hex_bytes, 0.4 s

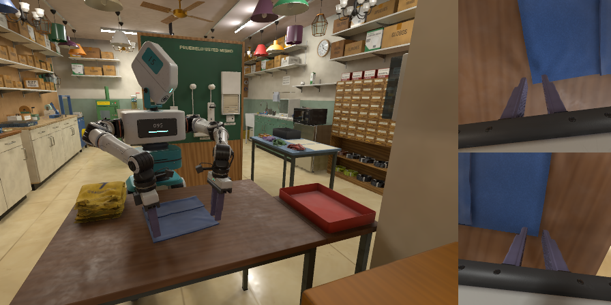R -258 460 714, 8 99 8, 48 3 -88, 31. L -52 460 824, -10 99 -2, -47 -3 88, 31. Base. Camera 1306, 0 24 97, 100 0 0

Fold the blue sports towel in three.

7FA8038328047E5804C227FA7FE832800800800C2A800800800
